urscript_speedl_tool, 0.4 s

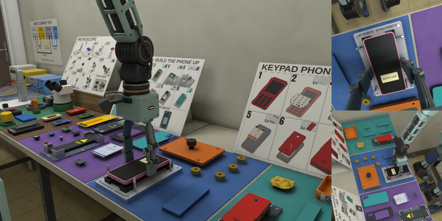R -75 320 647, -1 100 0, -74 0 67, 71. Base. Camera 366, -1 27 96, 100 3 0

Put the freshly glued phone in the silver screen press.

speedl(in_tool([-0.001, 0.001, 0.021, 0.00, 0.00, 0.00]), a=5)
rq_move(141)
set_base([0.000, 0.000, 0.000])
